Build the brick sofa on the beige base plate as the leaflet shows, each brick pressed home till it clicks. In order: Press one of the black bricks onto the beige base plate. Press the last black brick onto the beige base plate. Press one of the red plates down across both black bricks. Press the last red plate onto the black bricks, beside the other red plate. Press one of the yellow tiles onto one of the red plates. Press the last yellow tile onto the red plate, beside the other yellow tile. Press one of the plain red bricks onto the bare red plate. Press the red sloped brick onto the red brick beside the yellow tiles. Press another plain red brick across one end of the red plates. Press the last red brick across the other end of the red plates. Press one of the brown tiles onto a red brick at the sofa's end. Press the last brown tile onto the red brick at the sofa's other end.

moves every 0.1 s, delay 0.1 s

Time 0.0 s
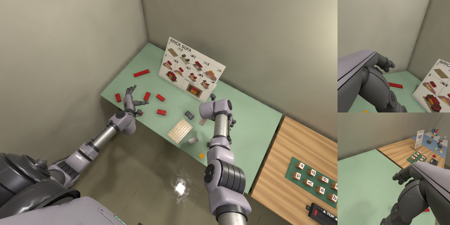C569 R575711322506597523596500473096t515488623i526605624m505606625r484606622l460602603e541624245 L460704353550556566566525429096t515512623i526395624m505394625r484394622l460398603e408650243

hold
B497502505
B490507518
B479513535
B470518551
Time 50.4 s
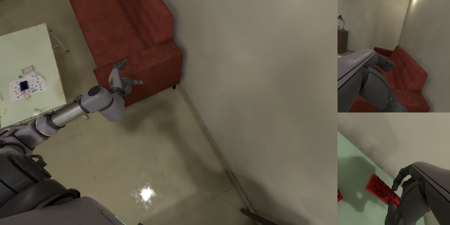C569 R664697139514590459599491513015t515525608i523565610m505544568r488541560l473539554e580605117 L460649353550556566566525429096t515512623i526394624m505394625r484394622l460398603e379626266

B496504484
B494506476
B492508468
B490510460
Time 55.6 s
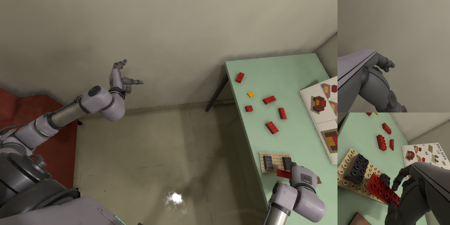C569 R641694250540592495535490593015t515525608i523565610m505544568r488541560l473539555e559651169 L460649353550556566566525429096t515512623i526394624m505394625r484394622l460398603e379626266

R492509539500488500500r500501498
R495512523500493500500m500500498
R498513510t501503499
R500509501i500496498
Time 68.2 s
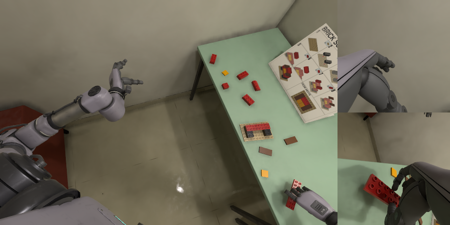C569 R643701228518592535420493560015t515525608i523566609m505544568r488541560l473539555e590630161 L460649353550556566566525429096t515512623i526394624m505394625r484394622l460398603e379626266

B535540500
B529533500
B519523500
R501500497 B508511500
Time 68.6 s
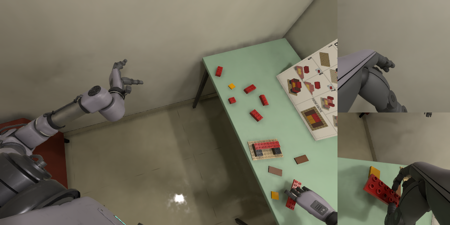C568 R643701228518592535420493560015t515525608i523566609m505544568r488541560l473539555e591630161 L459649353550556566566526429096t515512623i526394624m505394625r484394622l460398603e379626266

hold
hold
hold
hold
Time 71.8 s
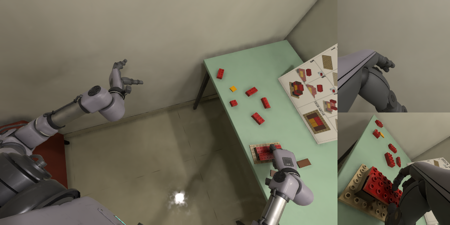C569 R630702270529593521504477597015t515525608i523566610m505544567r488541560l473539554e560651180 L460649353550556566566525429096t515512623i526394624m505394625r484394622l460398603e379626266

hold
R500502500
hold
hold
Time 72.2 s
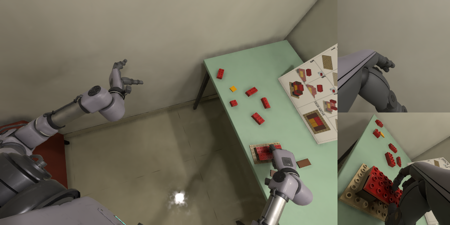C569 R630703270529593522504476597015t514525608i523566610m505544567r488541560l473539554e560651180 L460649353550556566566525429096t515512623i526394624m505394625r484394622l460398603e379626266

Rt501502500i500497499m500500501r500500501
R500500500t500501500i500499500r500500501
Rt500499500i500501500m500500499r500500499
R500499500m500500499r500500499
R501494499t500498500i500502500
R501490497t500497500i500504500m500500503r500499502l500499502
R503492490t501494500i501507500m500499505r500499504l500499503
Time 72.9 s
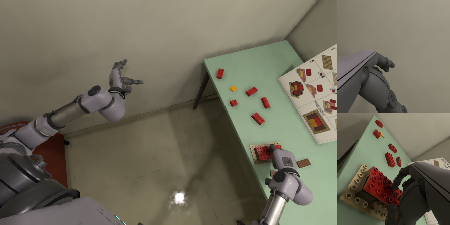C569 R630702270528593521504477597016t514524608i523567610m505544567r488541559l473539554e560651180 L460649353550556566566525429096t515512623i526394624m505394625r484394622l460398603e379626266

R504499484m500499505r500499505l500499504
R504504485t501497500m500500504r500500504
R502506490r500500503l500500502
R501504496m500500502
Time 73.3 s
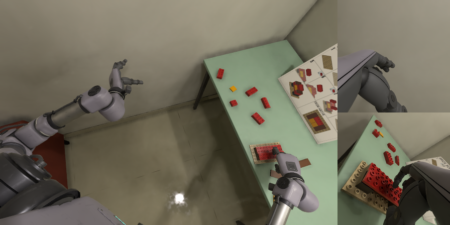C569 R631700265529593521504477597025t515519608i523574610m505543572r489540564l473538558e562650174 L460650353550556566566525429096t515512623i526394624m505394625r484394622l460398603e379626266

hold
hold
R500500500
R499502500
R497509498
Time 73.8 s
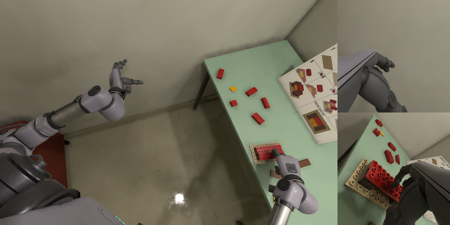C569 R631702264529593521504477597025t515519608i523574610m505543574r489540566l473538559e562650173 L460649353550556566566525429096t515512623i526394624m505394625r484394622l460398603e379626266

R496516496
R496515497
R495515496i500500501
R494516494
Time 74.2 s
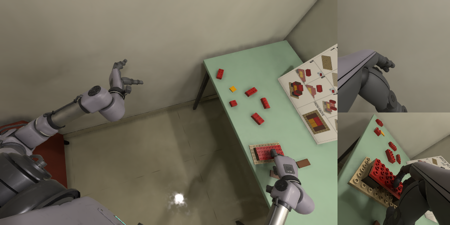C568 R631704264529593523504475597025t515519608i523574607m505543574r489540566l473538559e561650173 L460649353550556566566525429096t515512623i526394624m505394625r484394622l460398603e379626266

R494517494i500500503
R493518494i500500504
R492519494i500499505
Ri500500506
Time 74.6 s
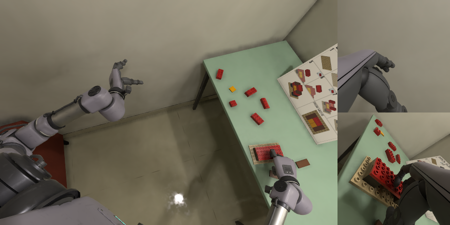C568 R631705263529593524504473596026t515519608i524575606m505543574r489540566l473538559e561650173 L460650353550556566566525429096t515512623i526394624m505394625r484394622l460398603e379626266

Ri500499507
hold
Ri500499507
R493516494i500500507
R496501495498500500500i500500508
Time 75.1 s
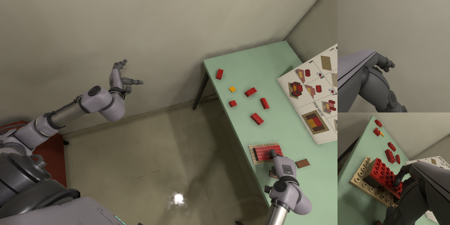C568 R631705264529592525504473596025t515519608i523574607m505543574r489540566l473538559e560650173 L460650353550556566566525429096t515512623i526394624m505394625r484394622l460398603e378626266

R499486495499501500500
R500481485497503499500i500501504
R501480473496506497500i500500498
R500487456493508497500i500500495
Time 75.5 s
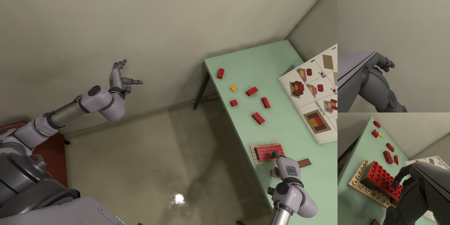C569 R631700261529593523506474596025t515519608i523574615m505543574r489540566l473538559e561650169 L459649353550556566566525429096t515512623i526394624m505394625r484394622l460398603e379626266

R497494445492510498500
R498498442492511498500
R498501444492510498500i500500499
R498502453493508498500
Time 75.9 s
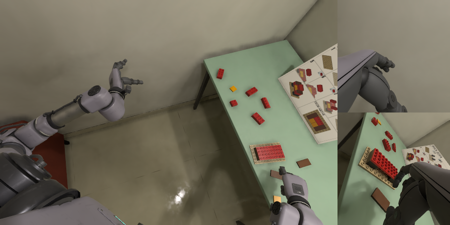C569 R630697239535593509519484597025t515519608i523574610m505543574r489540566l473538559e559646149 L460649353550556566565525429096t515512623i526394624m505394625r484394622l460398603e379626266

R499503462494507499500
R499503474496506499500
R500502483497504499500
R500501492
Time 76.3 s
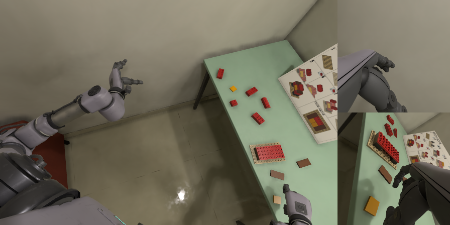C569 R630697222537593497529491595025t515519608i523574610m505543574r489540566l473538559e559639136 L460649353550556566566525429096t515512623i526394624m505394625r484394622l460398603e379626266

R500501498
hold
hold
hold
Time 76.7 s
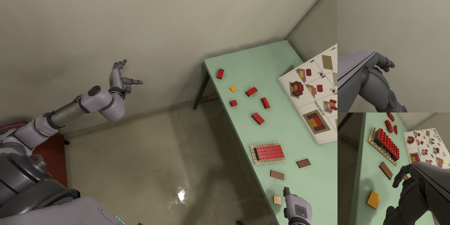C569 R630698220537593496530492595025t515519608i523574610m505543574r489540566l473538559e559639135 L460649353550556566566525429096t515512623i526394624m505394625r484394622l460398603e379626266

hold
R499510501500500501500
R498521502
R497527502
R498525501
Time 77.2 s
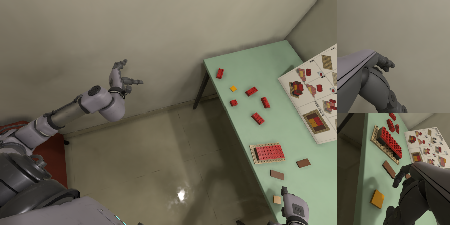C569 R630702220536593495530493595025t515519608i523574610m505543574r489540566l473538559e557641137 L460649353550556566566525429096t515512623i526394624m505394625r484394622l460398603e379626266

R500520500
R500513500
R500507501
hold
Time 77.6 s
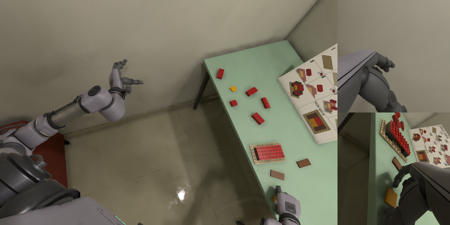C569 R629711220536593496530493595025t515519608i523574610m505543574r489540566l473538559e553644142 L460649353550556566566525429096t515512623i526394624m505394625r484394622l460398603e379626266

hold
Rt500501501
Rt501503501i500499500
Rt500506501i499495500
hold
Ri500495500
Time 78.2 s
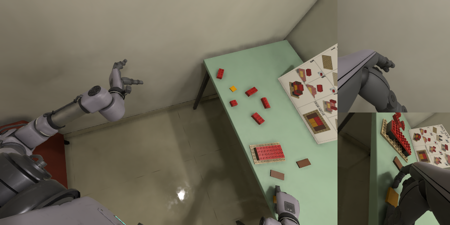C569 R629711220536593496530493595021t515522608i523571609m505543574r489540566l473538559e553645142 L460649353550556566566525429096t515512623i526394624m505394625r484394622l460398603e379626266

Ri500495500
hold
Rt501502500i500498500
Rt501500500
Rt501502499i500497499m500500497r500500497l500500498
hold
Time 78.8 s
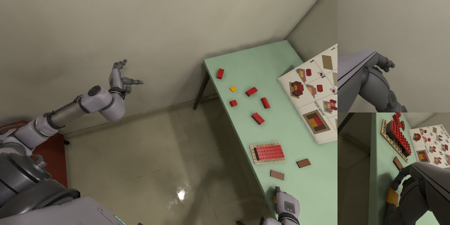C569 R629711220536593496530493595016t515524608i523566609m505543574r489540566l473538559e553645142 L460649353550556566566525429096t515512623i526394624m505394625r484394622l460398603e379626266

R500500499t501504499i500495499m500500497r500500497l500500497
R500496499m500500497r500500497
R500490499t501502500i500496499m500500497l500500498
R500484500i500498499m500500497r500500497l500500498
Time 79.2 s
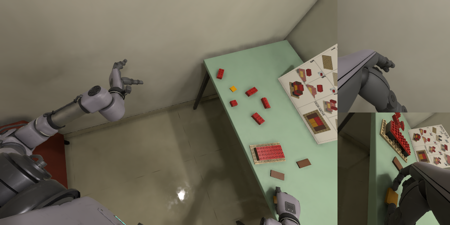C569 R629710220536593496530493595015t515525608i523565610m505543570r489540562l473538556e553644142 L460649353550556566566525429096t515512623i526394624m505394625r484394622l460398603e379626266

R500480500r500501498l500501498
R500481500t500501499i500498499r500501499
R500485500l500501500
R500492500
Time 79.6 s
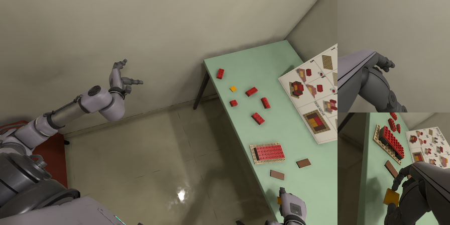C569 R629702220537593496530493595015t515525608i523566610m505543568r488541559l473539554e556641138 L460649353550556566566525429096t515512623i526394624m505394625r484394622l460398603e379626266

hold
hold
hold
R501496509500498502500
R502491520500496504500
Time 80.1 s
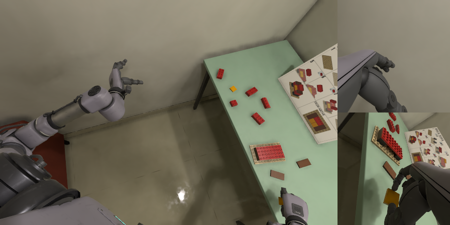C569 R629701220536593495530493595015t515525608i523566610m505543568r488541559l473539554e557641137 L460649353550556566566525429096t515512623i526394624m505394625r484394622l460398603e379626266

R505488536500494506500
R506487549501493509500
R506488558501491511500
R507489560500490511500
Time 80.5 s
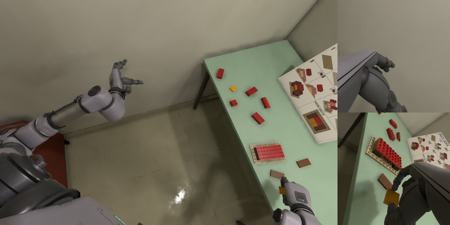C569 R630697234528596499523495597015t515525608i523566610m505543568r488541559l473539554e562645149 L460649353550556566566525429096t515512623i526394624m505394625r484394622l460398603e379626266

R507492561500490511500i500497499r500500501
R506496560499491511500t500503500i500496499
R505503550499492509500t500503499i500495498m500501499r500500499l500500499
R504508539500494507500t500504499m500501498r500501498
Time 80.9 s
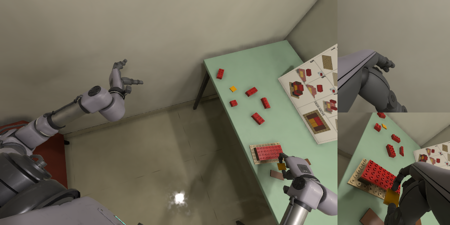C569 R632694260512599501509498600015t515525608i523565610m505543568r488541560l473539554e569647178 L460649353550556566566525429096t515512623i526394624m505394625r484394622l460398603e379626266

R502513520500497504500i500495498l500501498
R501514507m500500498
R500509500r500500499
R500503499t500503499i500496499
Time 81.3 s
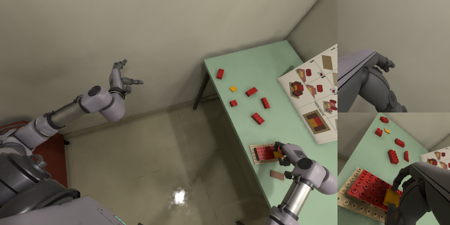C569 R633699271505600501503499600015t515525609i523565610m505544565r488542558l472540553e572644193 L460649353550556566566525429096t515512623i526394624m505394625r484394622l460398603e379626266

Rm500500501r500500501l500499501
Rm500500502r500499502l500499502
Rm500500503
hold
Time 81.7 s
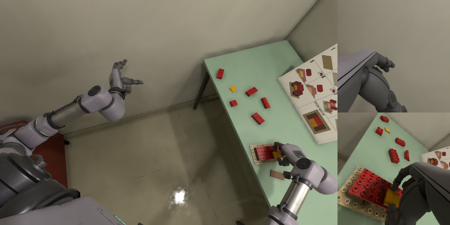C569 R633699271505600501504499600015t514525609i522565610m505544566r488542559l473539553e572644193 L460649353550556566566525429096t515512623i526394624m505394625r484394622l460398603e379626266

R500501500
R500503500499502500500
R500504500499502501500
R500503500
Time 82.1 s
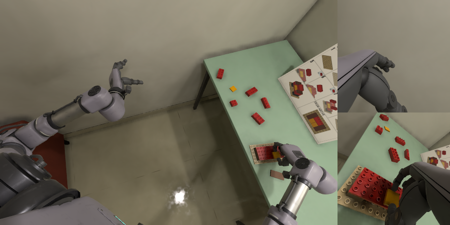C569 R633700271505600500505500600015t514525609i522565610m505544568r488541560l473539554e572644193 L460649353550556566566525429096t515512623i526394624m505394625r484394622l460398603e379626266

R500503500
R500503500
R500503500
R500503499
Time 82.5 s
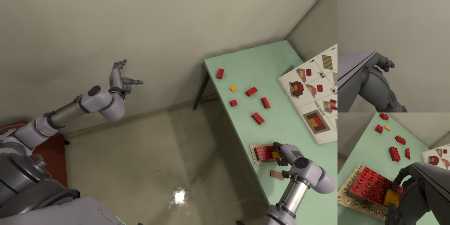C569 R633701271504600500506500600015t514525609i522565610m505544568r488541560l473539554e572644194 L460649353550556566566525429096t515512623i526394624m505394625r484394622l460398603e379626266

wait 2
R499501500t501502499i500497498r500500501
Rt500501500i500499500r500500501
Rt500499500i500501500r500500499
R500499500r500500499
R500494499t500498500i500501500
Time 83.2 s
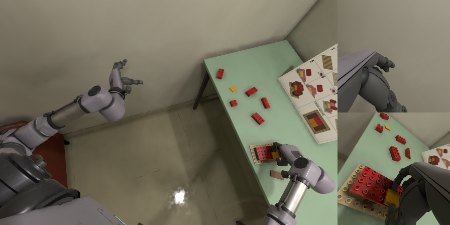C569 R633702271504600500506500600016t514524609i523565610m505544568r488541560l473539554e572644194 L460649353550556566566525429096t515512623i526394624m505394625r484394622l460398603e379626266

R501490497t500498500i500502500
R503492490t501496500i501506500m500500503r500499503l500499502
R504497485t501494500i501508500m500499505r500499505l500499504
R503502485t501497500r500499505
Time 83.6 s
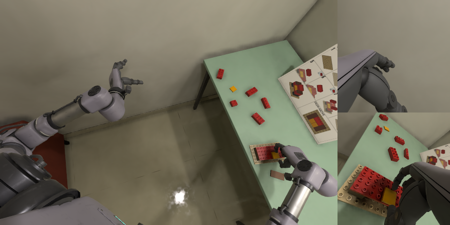C569 R634699268505600500506500600021t515521609i523570610m505544569r489540561l473538555e572644191 L460649353550556566566525429096t515512623i526394624m505394625r484394622l460398603e379626266

R502504489m500500503l500500503
R501503496m500500502r500500502
hold
R500500500
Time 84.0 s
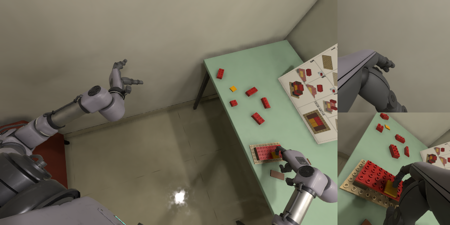C569 R634700264504600500505500600025t515519609i523574610m505543574r489540565l473538559e573645187 L460649353550556566566525429096t515512623i526394624m505394625r484394622l460398603e379626266

hold
R500502499
R498508497
R496515496
R496515496
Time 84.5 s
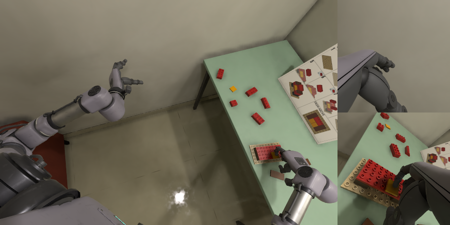C569 R634702264505600500506499600025t515519609i523574609m505543574r489540566l473538559e573645187 L460649353550556566566525429096t515512623i526394624m505394625r484394622l460398603e379626266

R496514495
R495515494
R494516493i500501504
R493518492i500502506
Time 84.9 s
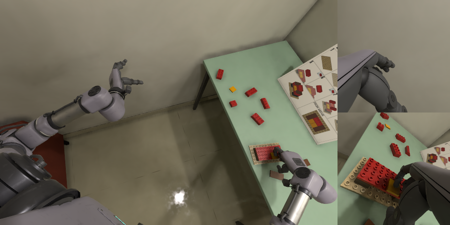C568 R634704264505600502506497600024t515519609i523573605m505543574r489540566l473538559e572645186 L460650353550556566566525429096t515512623i526394624m505394625r484394622l460398603e379626266

R493519492
Ri500503508
Ri500505509
hold
Ri500507510
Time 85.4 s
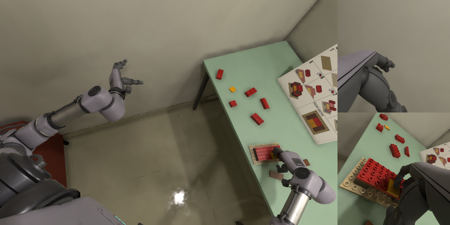C568 R634704265505600504506496600023t515519609i523571606m505543574r489540566l473538559e572645186 L460650353550556566566525429096t515512623i526394624m505394625r484394622l460398603e379626266

R493516491i500508510
R496502495498500500500
R499487499500500500500
R500480502
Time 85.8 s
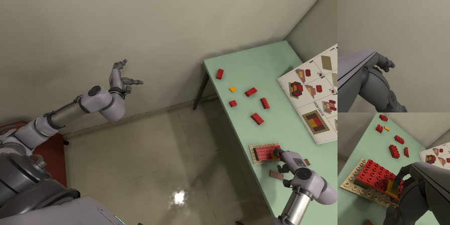C569 R634701264505600504506496600024t515519609i523573612m505543574r489540566l473538559e572645185 L460650353550556566566525429096t515512623i526394624m505394625r484394622l460398603e379626266

R502478504i500501499
R502486502i500496496
Ri500496495
hold
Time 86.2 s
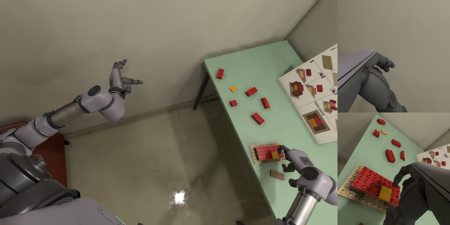C569 R634695265505600504506496600026t515519609i523576612m505543574r489540566l473538559e574644184 L460649353550556566566525429096t515512623i526394624m505394625r484394622l460398603e379626266

Ri500499498
B500499501
B502496508
B507491520
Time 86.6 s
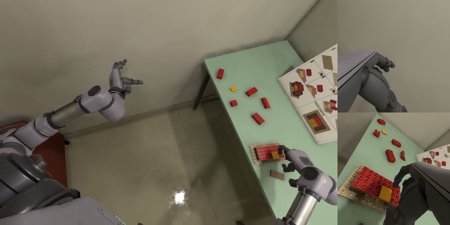C569 R634695265505600504506496600025t515519609i523574610m505543574r489540566l473538559e574644184 L460649353550556566566525429096t515512623i526394624m505394625r484394622l460398603e379626267

B512484535
B517478549
B521474560
B524470569
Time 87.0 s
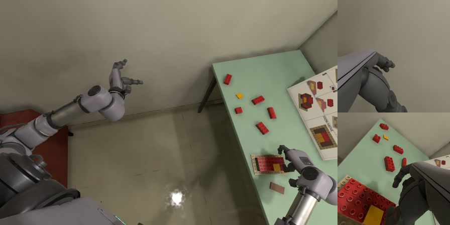C569 R634695265505600504506496600025t515519609i523574610m505543574r489540566l473538559e571644182 L459649353550556566565525429096t515512623i526394624m505394625r484394622l460398603e378626269

B525468573
B526468574
B526468574
B524471568
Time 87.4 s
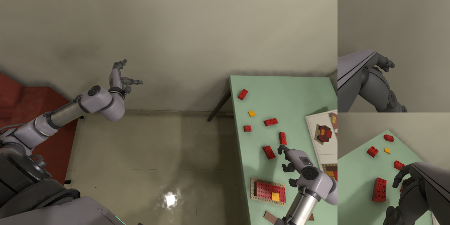C569 R634695265505600504506496600025t515519609i523574610m505543574r489540566l473538559e571644182 L460649352550556566565525429096t515512623i526394624m505394625r484394622l460398603e378626269

B521474561
B517479549
B512484536
B507490522
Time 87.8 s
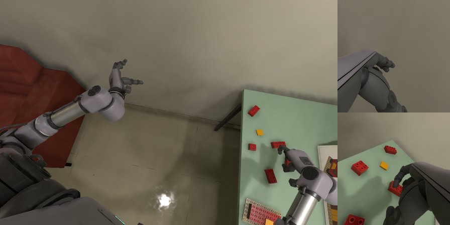C569 R634695265505600504506496600025t515519609i523574610m505543574r489540566l473538559e572644183 L460649353550556566566525429096t515512623i526394624m505394625r484394622l460398603e378626268

hold
hold
hold
hold
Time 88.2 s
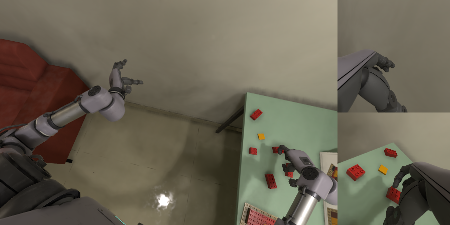C569 R634695265505600504506496600025t515519609i523574610m505543574r489540566l473538559e574644184 L459649353550556566566525429096t515512623i526394624m505394625r484394622l460398603e379626266

hold
R497501511500500496500
R493502523500500492500
R488504540501501487500
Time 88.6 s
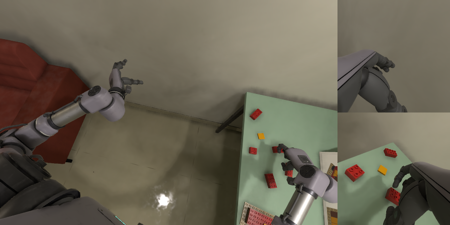C569 R634695268509600504505496600025t515519609i523574610m505543574r489540566l473538559e572645186 L460650353550556566566525429096t515512623i526394624m505394625r484394622l460398603e379626266

R486505550501501483500
R484505552500501482500
R486504547500501483500
R490503533501501487500
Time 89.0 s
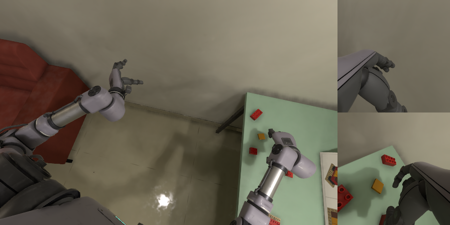C568 R629697287531595504506494600025t515519609i523574610m505543574r489540566l473538559e560647202 L459649353550556566566525429096t515512623i526394624m505394625r484394622l460398603e379626266

R493502522501500491500
R497501510
hold
hold
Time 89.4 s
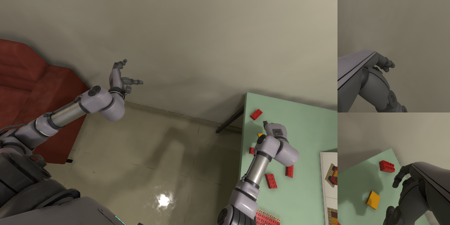C569 R627697295541591505505492600025t515519609i523574610m505543574r489540566l473538559e553647211 L460649353550556566566525429096t515512623i526394624m505394625r484394622l460398603e379626266

R500501500
hold
R500502500
R499511500
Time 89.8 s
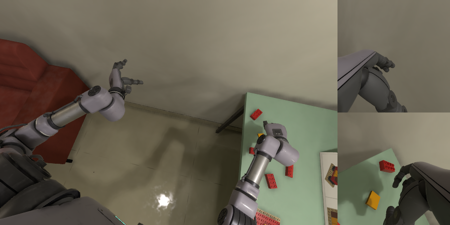C569 R627698295541591505505492600025t515519609i523574610m505543574r489540566l473538559e553646211 L460649353550556566566525429096t515512623i526394624m505394625r484394622l460398603e379626266

R498521500
R497525501
R498526500
R499520500
